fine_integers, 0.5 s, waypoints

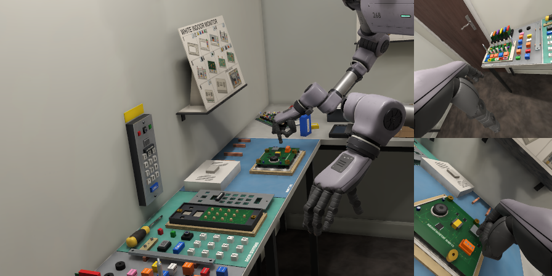R 232 -453 75, 14 -10 -98, 81 -56 17, 0, tips 21 44 81, 20 47 124, 5 44 74, -11 40 67, -27 37 60. L 593 424 223, 0 0 -100, -100 0 0, 96, tips 15 12 123, 26 -105 124, 5 -106 125, -16 -106 122, -40 -102 103. Base. Camera 1113 1197 706, -31 -90 -30, -93 36 -11
23161,-45310,7507,26409,13906,1191,0,2077,4383,8060,2035,4660,12437,500,4372,7423,-1128,3996,6650,-2700,3744,5970,59273,42438,22331,-22217,22212,-5,9600,1503,1198,12309,2592,-10543,12444,500,-10619,12530,-1612,-10636,12167,-3972,-10203,10318,0,0,0

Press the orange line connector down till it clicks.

21133,-43513,5639,26421,13917,1206,0,2074,4394,8067,2045,4666,12454,500,4370,7413,-1141,3970,6716,-2691,3747,5990,59256,42461,22309,-22215,22210,-2,9600,1500,1194,12310,2592,-10540,12445,500,-10616,12531,-1612,-10636,12167,-3972,-10201,10319,8,-3,-2
